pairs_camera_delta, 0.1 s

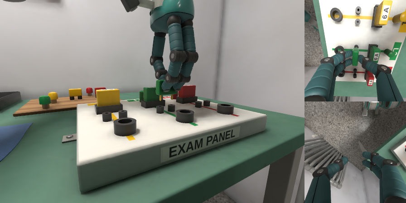R 379 -89 147, -2 98 20, -97 -7 25, 34, tips 0 -26 145, 12 25 146, -12 25 147. L 29 -36 256, 0 98 20, -45 -18 88, 8, tips 0 13 145, 12 -12 146, -12 -12 146. Base. Head 14 12. Camera 103, 0 -98 -20

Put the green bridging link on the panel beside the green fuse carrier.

R: position x=+0 y=+0 z=+0 grip=+1 thumb thumb_x=+0 thumb_y=+0 thumb_z=+0 index index_x=+0 index_y=+0 index_z=+0 middle middle_x=+0 middle_y=+0 middle_z=+0 | L: position x=-1 y=+3 z=+1 rotation rx=+0.0 ry=-0.5 rz=-0.1 grip=-8 thumb thumb_x=+0 thumb_y=-15 thumb_z=-7 index index_x=+0 index_y=+14 index_z=-6 middle middle_x=+0 middle_y=+14 middle_z=-6 | base forward=+0 left=+0 turn_left=+0.0 | head pan=-0.1 tilt=+0.0
